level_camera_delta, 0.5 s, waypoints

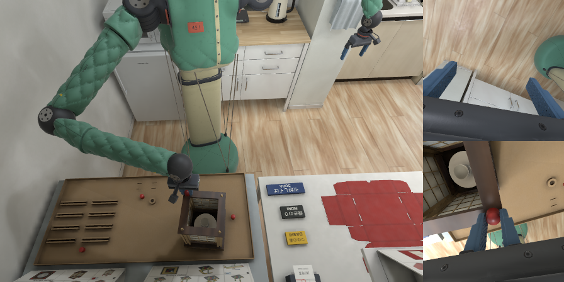R -127 871 363, 0 100 0, -100 0 8, 21. L 778 830 1159, 0 100 0, -97 0 -24, 110. Base. Camera 1146, -3 82 57, 100 3 0

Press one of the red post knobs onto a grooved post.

R500499500500500500513 L500500499 B500500500
